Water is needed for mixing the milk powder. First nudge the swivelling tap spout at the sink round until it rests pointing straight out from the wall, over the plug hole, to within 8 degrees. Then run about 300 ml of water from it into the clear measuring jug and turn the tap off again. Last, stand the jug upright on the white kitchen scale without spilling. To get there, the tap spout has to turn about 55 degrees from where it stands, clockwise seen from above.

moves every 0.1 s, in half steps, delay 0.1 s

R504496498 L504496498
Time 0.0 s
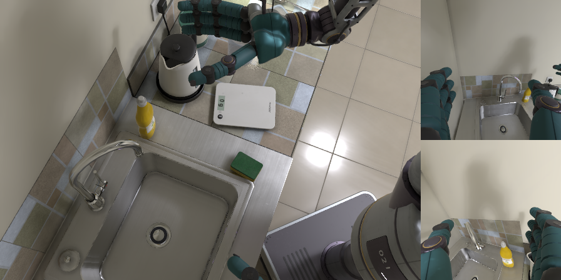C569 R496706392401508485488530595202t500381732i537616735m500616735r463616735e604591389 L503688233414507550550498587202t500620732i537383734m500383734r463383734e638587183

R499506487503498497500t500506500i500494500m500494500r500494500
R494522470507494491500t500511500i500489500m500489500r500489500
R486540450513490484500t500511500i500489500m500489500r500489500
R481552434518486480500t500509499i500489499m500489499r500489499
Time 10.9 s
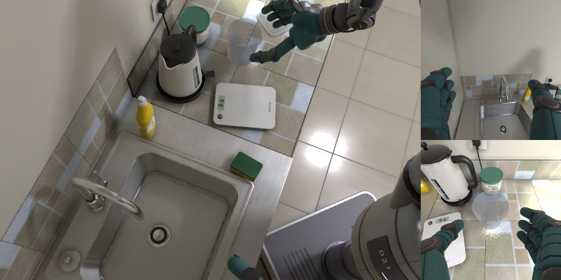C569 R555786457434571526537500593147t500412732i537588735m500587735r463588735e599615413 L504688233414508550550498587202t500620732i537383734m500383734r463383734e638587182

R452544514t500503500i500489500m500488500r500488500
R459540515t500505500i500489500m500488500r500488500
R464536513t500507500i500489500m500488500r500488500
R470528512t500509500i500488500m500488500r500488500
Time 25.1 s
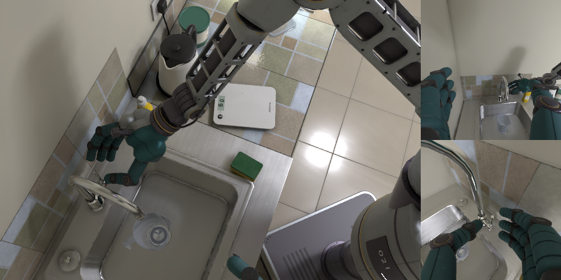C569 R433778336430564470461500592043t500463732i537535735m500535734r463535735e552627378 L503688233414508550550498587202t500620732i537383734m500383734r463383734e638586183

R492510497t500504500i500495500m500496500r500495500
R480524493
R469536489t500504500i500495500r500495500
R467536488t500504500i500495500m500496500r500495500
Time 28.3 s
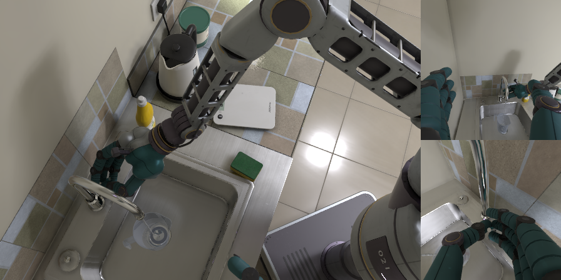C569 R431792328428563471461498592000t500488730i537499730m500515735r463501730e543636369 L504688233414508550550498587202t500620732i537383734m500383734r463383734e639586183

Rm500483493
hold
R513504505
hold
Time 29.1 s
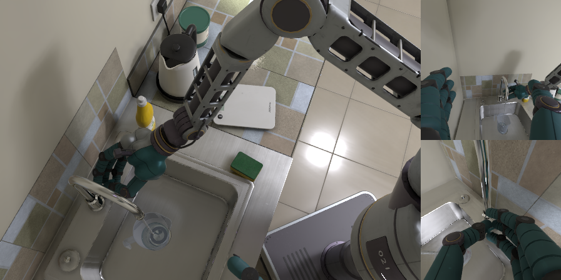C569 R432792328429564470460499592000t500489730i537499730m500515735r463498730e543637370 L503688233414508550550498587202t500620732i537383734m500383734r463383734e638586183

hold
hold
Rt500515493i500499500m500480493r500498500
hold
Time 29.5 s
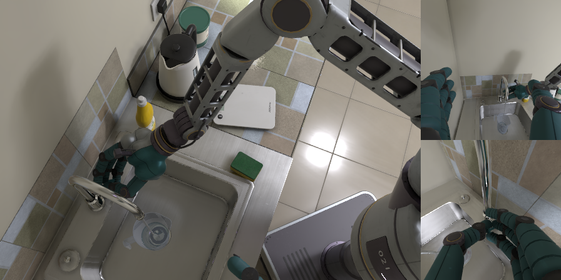C569 R432792328429564470460499592000t500490731i537498730m500515735r463498730e543637370 L503688233414508550550498587202t500620732i537383734m500383734r463383734e638586183

hold
Rt500518491i500499500m500483494
hold
hold
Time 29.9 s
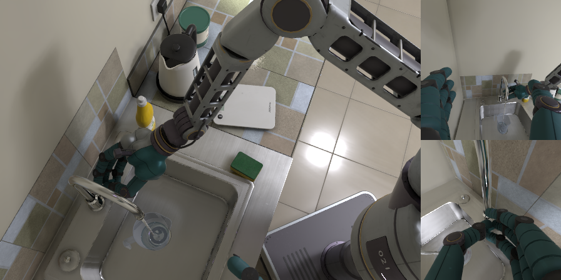C569 R432792327429564470460499592000t500490730i537497730m500515736r463496730e543637370 L503688233414508550550498587202t500620732i537383734m500383734r463383734e638586183

hold
hold
hold
hold
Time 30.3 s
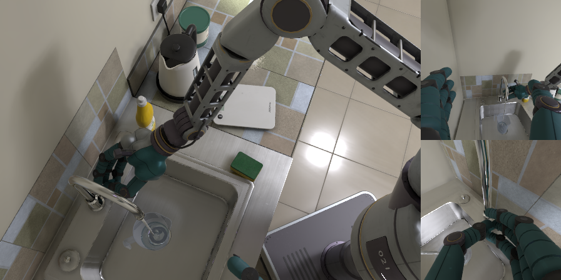C569 R432792327429564470460499592000t500490730i537497730m500515736r463496730e543637370 L503688233414508550550498587202t500620732i537383734m500383734r463383734e638586183

hold
hold
hold
hold
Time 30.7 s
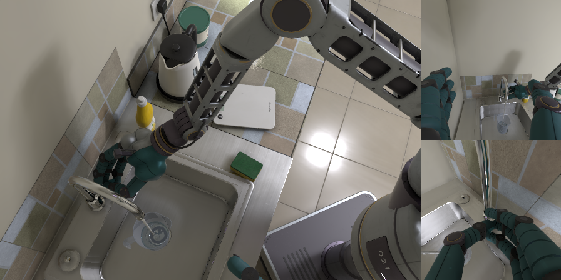C569 R432792327429564470460499592000t500490730i537497730m500515736r463496730e543637370 L503688233414508550550498587202t500620732i537383734m500383734r463383734e638586183

hold
hold
hold
hold
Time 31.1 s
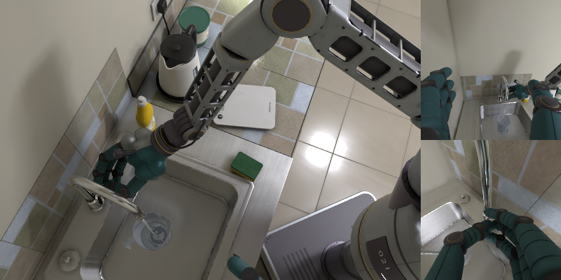C569 R432792327429564470460499592000t500490730i537497730m500515736r463496730e543637370 L503688233414508550550498587202t500620732i537383734m500383734r463383734e638586183

hold
hold
hold
hold
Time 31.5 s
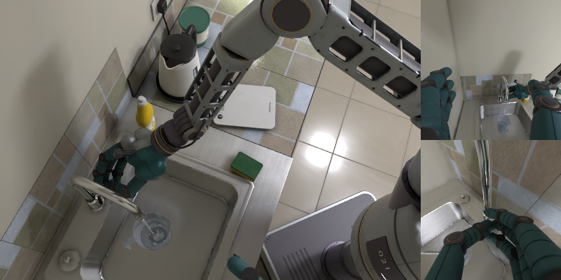C569 R432792327429564470460499592000t500490730i537497730m500515736r463496730e543637370 L503688233414508550550498587202t500620732i537383734m500383734r463383734e638586183

hold
hold
hold
hold
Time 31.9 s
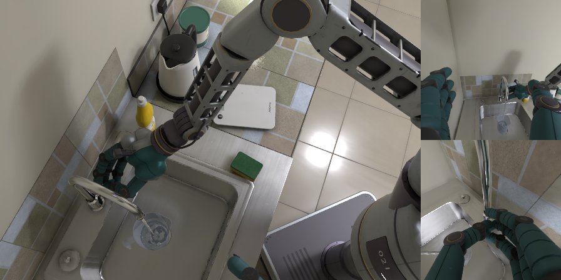C569 R432792327429564470460499592000t500490730i537497730m500515736r463496730e543637370 L503688233414508550550498587202t500620732i537383734m500383734r463383734e638586183

hold
hold
hold
hold
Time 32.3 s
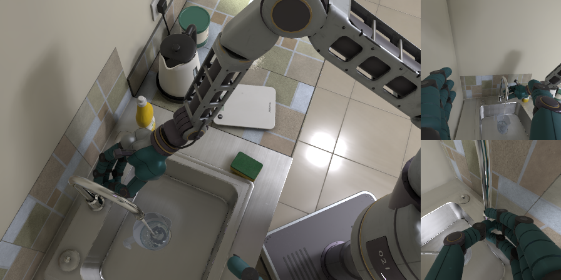C569 R432792327429564470460499592000t500490730i537497730m500515736r463496730e543637370 L503688233414508550550498587202t500620732i537383734m500383734r463383734e638586183

hold
hold
hold
R503500512
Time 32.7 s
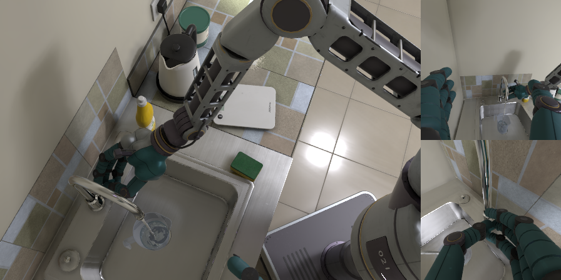C569 R432792327429564470460499592000t500490730i537497730m500515736r463496730e543637370 L503688233414508550550498587202t500620732i537383734m500383734r463383734e638586183

R493494516
R481490521499502498500
R469484526t500518491i500499500r500499499
R462484529
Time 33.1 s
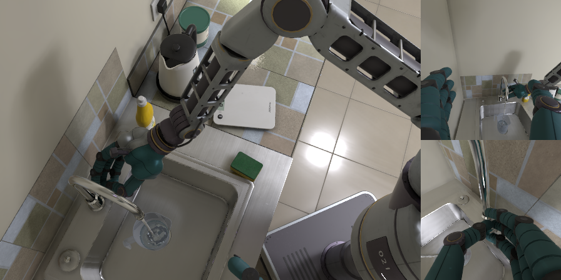C569 R429792328429564470461500592000t500490730i537496730m500513736r463496730e543637371 L504688232414508550550498587202t500620732i537383734m500383734r463383734e639586183

R458488530
R458492530r500503502
R461496527e498534527
R469498524m500485494
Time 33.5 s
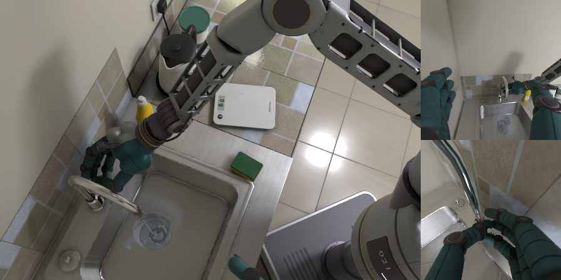C569 R422790331431566470461501592000t500490731i537496730m500512736r463487724e543639373 L504687233414508550550498587202t500620732i537383734m500383734r463383734e638586183

R475500523r500510507
R482500520
hold
hold
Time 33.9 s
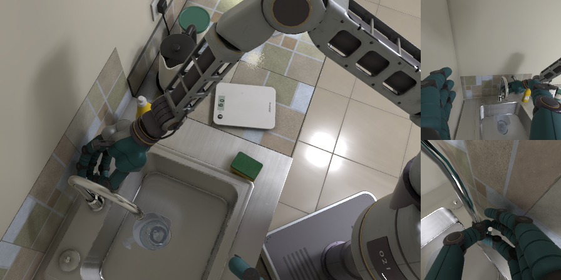C569 R420790332431566470461501592000t500489731i537496730m500512736r463483722e543642376 L504687232414507550550498587202t500620732i537383734m500383734r463383734e638587183

hold
R489498515t500518491i500501500m500487494r500513508
R495498513t500495500i500523507m500509501r500534514
R500496511t500454506i500559510m500539504r500577518
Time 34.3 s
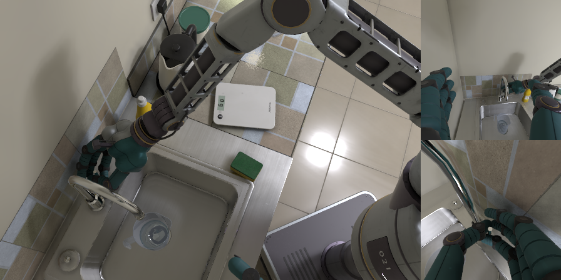C569 R420790332431566470461501592000t500489731i537496730m500512736r463483722e543641376 L504688232414507550550498587202t500620732i537383734m500383734r463383734e638587183

R506496508t500421503i500582506m500577500r500601515
R507494512t500433502i500575498r500599514
R492486508t500450498i500550495m500543496r500602502
R493488505t500472495i500550495r500533495
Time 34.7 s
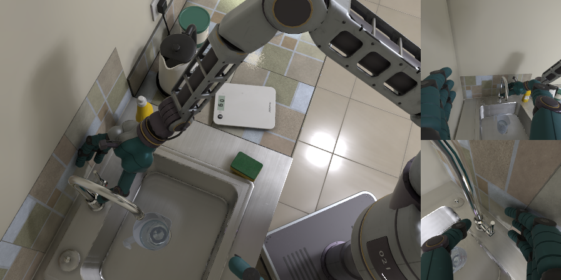C569 R424791332430565470461501592126t500423736i537553737m500577738r463576738e544640375 L504687233414507550550498587202t500620732i537383734m500383734r463383734e638587183

R493484516i500548494m500519496r500510497
R500476522t500491498i500551493m500518496r500495501
R509468527i500551492m500518496
R522458532i500551492m500514497r500497501
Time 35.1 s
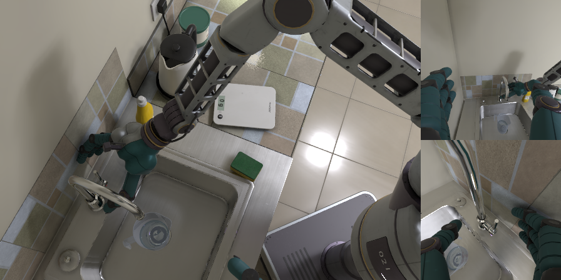C569 R427789331430564470461500592160t500403732i537570735m500592734r463595734e544638373 L504688232414507550550498587202t500620732i537383734m500383734r463383734e638587183

R535454533500498500500t500500499i500550490e533466532
R552468526499496498500t500501500i500547490m500498501e535472537
R565488516499492498500i500539490m500492502e530482535
R580520504500490496500i500523493e517502530
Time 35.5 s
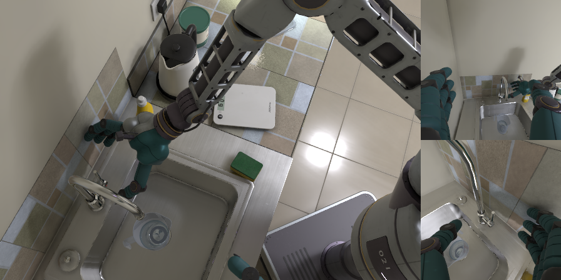C569 R436783337429564471461499592168t500404732i537614729m500601733r463593735e550629376 L504688233414508550550498587202t500620732i537383734m500383734r463383734e638586183

R589542491500488496500i500493503m500494501
R593556485500486496500i500471509
R591562480500486496500i500468510
R585566469500488496500i500478506e480542510
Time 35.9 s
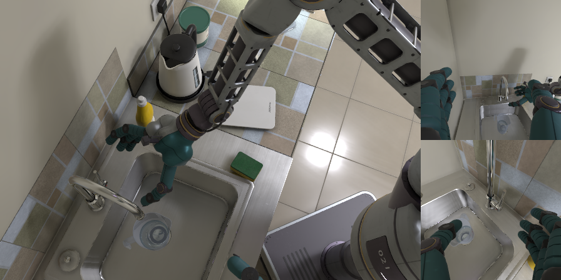C569 R454792335433566466454499589161t500404732i537609731m500594734r463593735e552629380 L503688233414508550550498587202t500620732i537383734m500383734r463383734e638587183

R578570459500488496500e475546502
R565570447502488495500e468554490
R556572438502488495500i500498500
R552570433502490495500
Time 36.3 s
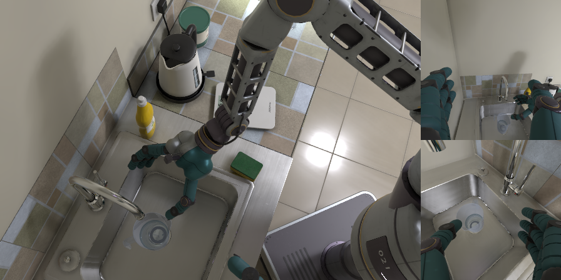C569 R469807326438568461446499584161t500404732i537594735m500594734r463593735e547638380 L504688233414508550550498587202t500620732i537383734m500383734r463383734e638587183

R550566434502490495500
R544554443502492495500
R534542458502494495500e476540479
R521522476501496497500e488524492
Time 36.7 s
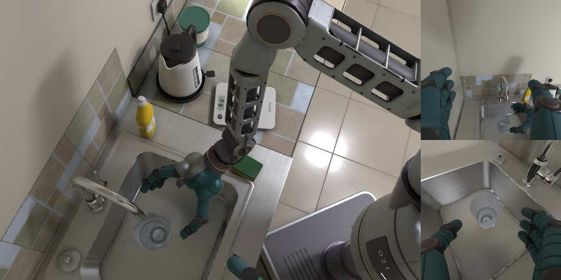C569 R478821313442570458441499581161t500404732i537593735m500593734r463593735e539649373 L503688233414508550550498587202t500620732i537383734m500383734r463383734e639587183

hold
hold
L504496498
hold
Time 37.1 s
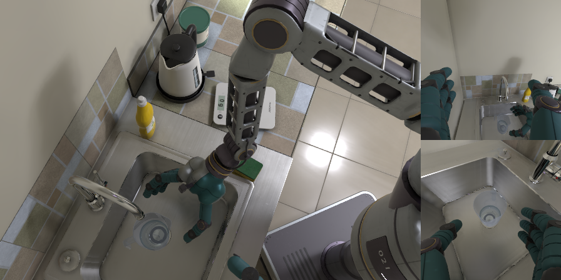C569 R479823311443571458440500580160t500404732i537593735m500593734r463593735e537652372 L504688233414508550550498587202t500620732i537383734m500383734r463383734e638586183

hold
R490510491t500504499i500495500m500493500r500495500
R479526481t500510499i500489500m500488500r500489500
R468540470t500510500i500488500m500487501r500488500
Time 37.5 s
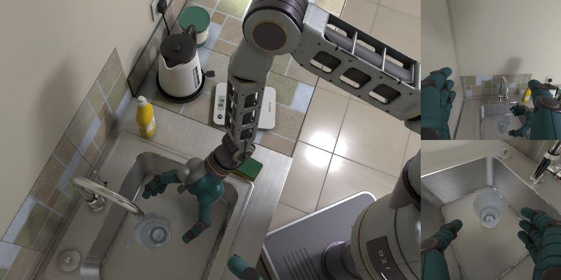C569 R478825310444571457440500580155t500407732i537591735m500590734r463591735e537653372 L504688233414508550550498587202t500620732i537383734m500383734r463383734e638587183

R461544469t500508500i500488500m500487500r500488500
R461546469t500506500i500488500m500487500r500488500e477556471
R464544470t500505500i500488500m500488500r500488500e480554472
R467540473t500507500i500488500m500488500r500488500e481550471
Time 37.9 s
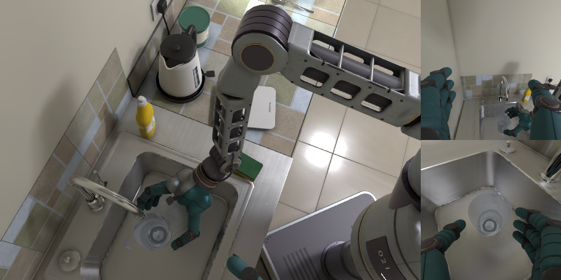C569 R470835304444571457440501580129t500416732i537575735m500573734r463575735e532664367 L503688233414508550550498587202t500620732i537383734m500383734r463383734e638587183

R470534474t500509500i500488500m500488500r500488500e483544470
R476528479t500510500i500489500m500495500r500489500e487536473
R482520483t500511500i500495500m500499500r500495500e490532480
R494510490t500510500i500496500m500501500r500496500e493516483
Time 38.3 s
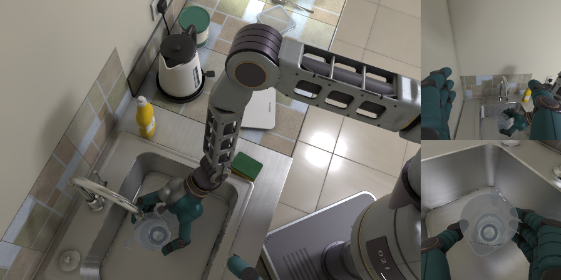C569 R463843299444571457440501580110t500425732i537561735m500563734r463561735e530673363 L503688233414508550550498587202t500620732i537383734m500383734r463383734e639587183

Rt500511500
Rt500503500m500497500
Rt500510499i500494499m500491499r500493499
Rt500518498i500489499m500486499r500488499
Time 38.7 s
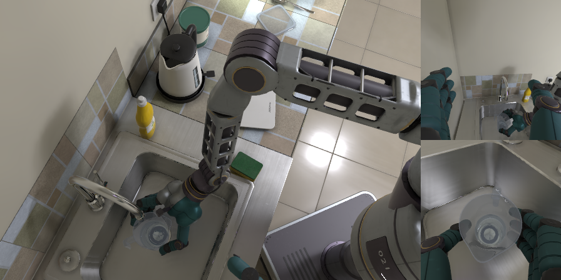C569 R462844298444571458440500580106t500431732i537560735m500565735r463560735e529674361 L504688233414508550550498587202t500620732i537383734m500383734r463383734e639587183

Rt500521498i500488499m500486499r500488499
Rt500523497i500487498m500483498r500486498
hold
hold
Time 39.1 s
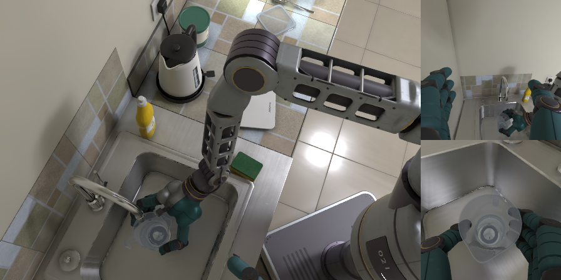C569 R462844299444571458440500580103t500432732i537558734m500563734r463558734e529674361 L503688233414508550550498587202t500620732i537383734m500383734r463383734e639587183

Ri500488499m500485499
hold
hold
hold
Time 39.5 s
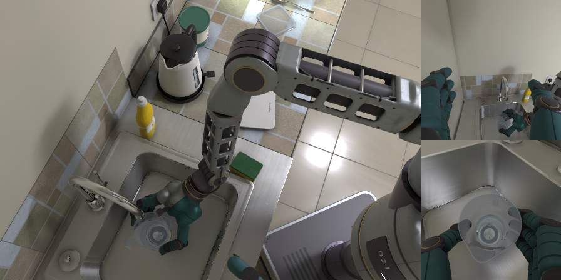C569 R462844299444571458440500580103t500432732i537557734m500563734r463558734e529674361 L503688233414508550550498587202t500620732i537383734m500383734r463383734e639587183

Rt500522498i500489499r500488499
R502494499
hold
R502492499
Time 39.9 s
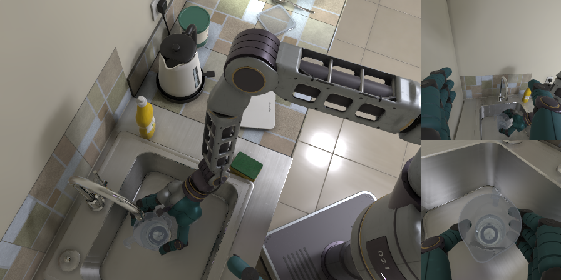C569 R462844299444571458440500580103t500432732i537557735m500563734r463558735e529674361 L503688233414508550550498587202t500620732i537383734m500383734r463383734e639587183

hold
hold
R508478503
R514460507
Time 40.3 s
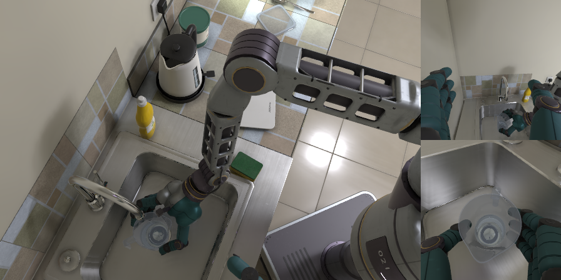C569 R462844299444571458440500580103t500431732i537557735m500563735r463558735e529674361 L503688233414508550550498587202t500620732i537383734m500383734r463383734e639587183

R527440517
R540430524e519442531
R553422539e527430539
R560420545e533428543
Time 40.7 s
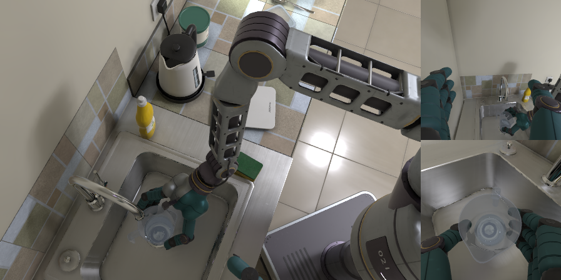C569 R468833303443571459441499580103t500431732i537557735m500563735r463558735e531664364 L503688233414508550550498587202t500620732i537383734m500383734r463383734e638587183

R561416544e537426543
R558410541e543422541
R554404536e548416538
R549402534e556412535
